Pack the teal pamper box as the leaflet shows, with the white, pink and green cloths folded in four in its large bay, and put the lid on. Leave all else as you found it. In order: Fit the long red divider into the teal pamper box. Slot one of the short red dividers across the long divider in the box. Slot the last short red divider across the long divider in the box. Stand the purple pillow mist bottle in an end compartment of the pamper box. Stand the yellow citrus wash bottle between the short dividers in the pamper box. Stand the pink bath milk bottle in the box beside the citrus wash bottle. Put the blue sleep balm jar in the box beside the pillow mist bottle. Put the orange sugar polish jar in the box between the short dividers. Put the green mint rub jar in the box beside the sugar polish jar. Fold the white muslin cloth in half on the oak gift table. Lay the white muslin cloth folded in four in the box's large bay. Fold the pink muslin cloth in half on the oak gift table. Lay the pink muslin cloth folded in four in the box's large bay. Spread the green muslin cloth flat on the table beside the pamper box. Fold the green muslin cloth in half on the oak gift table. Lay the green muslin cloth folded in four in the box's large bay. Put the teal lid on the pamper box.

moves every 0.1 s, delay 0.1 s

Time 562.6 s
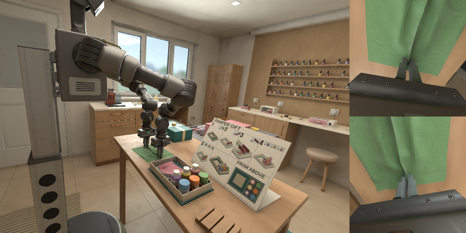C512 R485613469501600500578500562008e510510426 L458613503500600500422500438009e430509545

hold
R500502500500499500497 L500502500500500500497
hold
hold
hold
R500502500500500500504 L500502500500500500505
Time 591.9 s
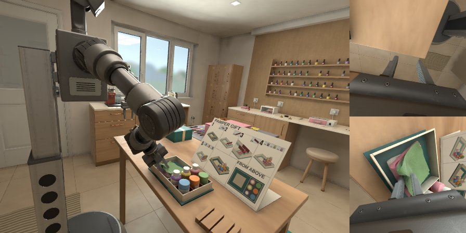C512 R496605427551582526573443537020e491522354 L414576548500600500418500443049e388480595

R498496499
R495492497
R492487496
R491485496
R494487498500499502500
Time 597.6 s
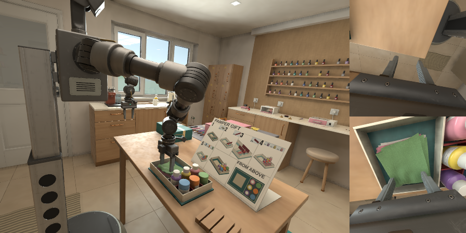C512 R496605427500600500562500422068e512499381 L414576548500600500418500443049e388480595

R499511499
R499509500
R499507500
R499506499
R499504499
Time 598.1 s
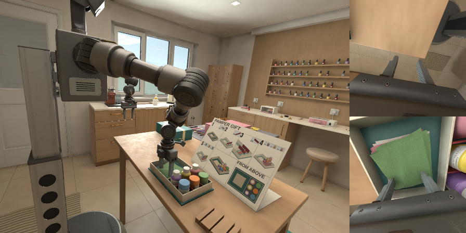C512 R495610427500600500563500422068e512502381 L414576548500600500418500443049e388480595

R499503499
hold
hold
R499500499
R499496499
R499489500
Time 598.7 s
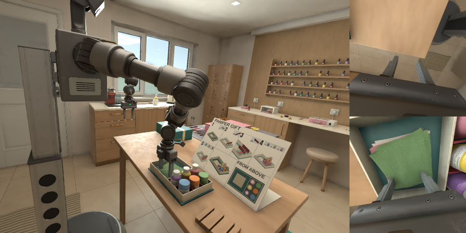C512 R495610427500600500563500422068e512502381 L414576548500600500418500443049e388480595

R500481500
R501473501e503482495
R501468503e504478497
R503468507501498500500e503478502
R506469512501496499500e504480503
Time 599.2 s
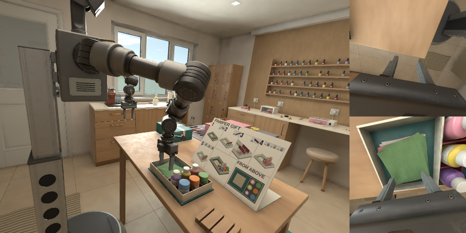C512 R495598428500600501563500422068e513493379 L414576548500600500418500443049e388480595

R508470515502495498500e503481506
R508472517502495498500e503483508
R507475516501495498500e504485507
R506480513501496499500e502489507
R504486509501497499500
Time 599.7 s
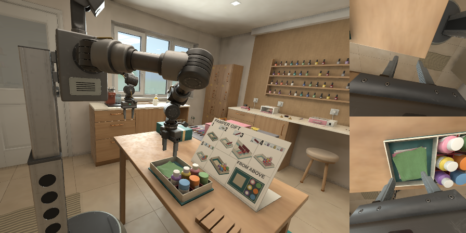C512 R499585435503600503569500428068e515486382 L414576548500600500418500443049e388480595

R503491505
R502495503
hold
hold
hold
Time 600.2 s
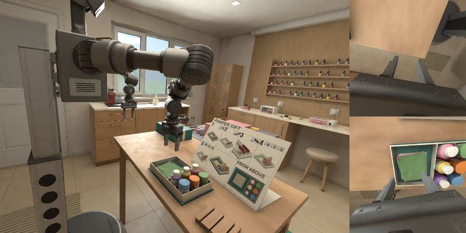C512 R500581437503600504570501429068e515484383 L414576548500600500418500443049e388480596

R499499504501499499500
R499496510502497499500
R498493518503495498500
R498489526505493497500
R498486536507491495500
R497483543508489494500
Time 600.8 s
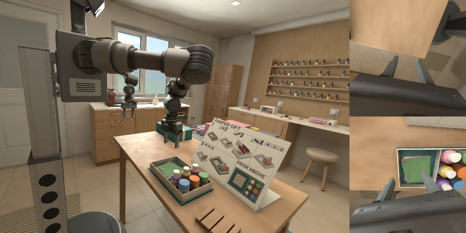C512 R500578445506599510576502434068e516483388 L414576548500600500418500443049e388480595

R497481547508488494500
R497481547509488494500e503492526
R497482547509488494500e502492526
R497483546509488494503e501492525
R499484547508488495500e499496523
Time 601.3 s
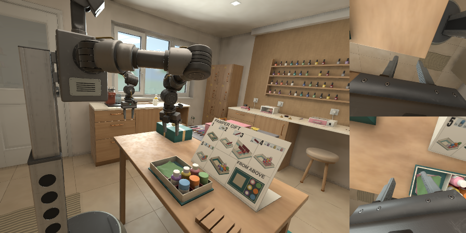C512 R499569468513596526587501451068e517479402 L414576548500600500418500443049e388480595

R501485547508488497500e500498520 Le501498500
R502486548508489498500
R504486549507489498500
R503490547507489499500
R504489548507489499503
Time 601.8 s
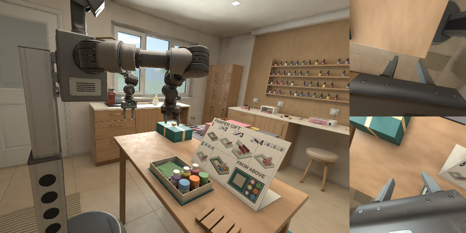C512 R500562492511591540595501470071e517479413 L414576548500600500418500443049e389480595

R504489548507489499500
R504489547507489498500
R503488547507489498500e496499523
R503488546507489498500e496499524
R503489541506491499500e495501520
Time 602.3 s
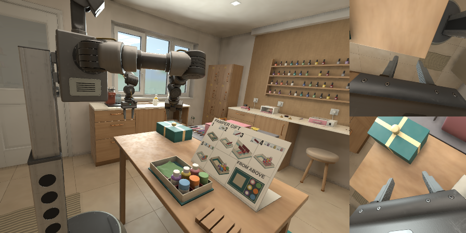C512 R502557515505586552599501489074e516479424 L414576548500600500418500443049e389479595

R503492533505492499500e496502517
R502494523504495499500
R501496515503497499500
R500498507
hold
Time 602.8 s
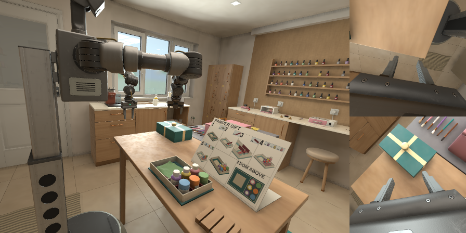C512 R503553529500582558600500499074e514480430 L414576548500600500418500443049e389479595

hold
R500501503
R500502507
R500503514500499500500
R500505520500499500497
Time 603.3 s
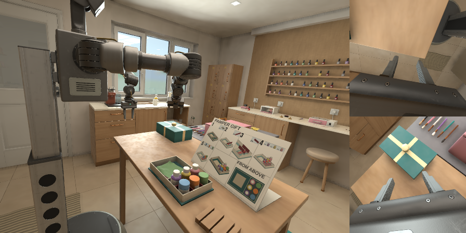C512 R504554531500582558600500499074e513481432 L414576548500600500418500443049e389479595

R500507528500500500500
R500508533
R500509537
R501509538500500500497
R500509537e480504537
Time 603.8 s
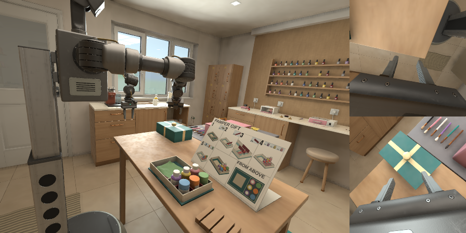C512 R504558548500582557600501500068e507485448 L414576548500600500418500443049e389479595

R500509537
R500509537
R500508536500500499497
R501507530
R500506524
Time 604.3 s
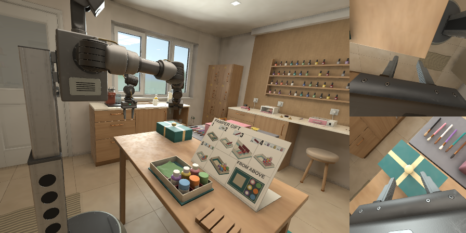C512 R504562566500582557600500500065e495488466 L414576548500600500418500443049e389479595

R500504516501501500500
R500502511
hold
R500500502
hold
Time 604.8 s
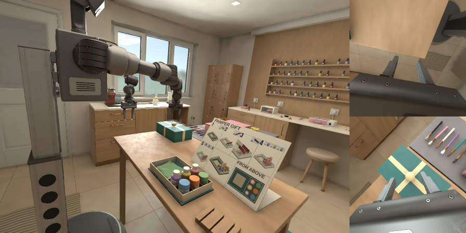C512 R504564571500582558600500499065e489490472 L414576548500600500418500443049e389479595

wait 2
R500502499 L500502500
R500508499e500508500 L500509500e500509500
R500517500e498515501 L500517500e501518501
R500522500e499520501 L500522500e501522500
R500521501e499519501 L500520500e500520500
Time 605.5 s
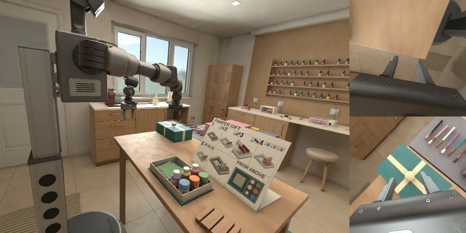C512 R504568570500582558600500499065e489495472 L414581548500600500418500443049e389485595

R501517500e500517500 L500517500e500517500
R500515499e501516500 L500515499e500515501
R500516499e500517500 L500516499e500517501
R500516500e500516500 L500516500e500516500
R500516500e501517500 L500516500e500517501
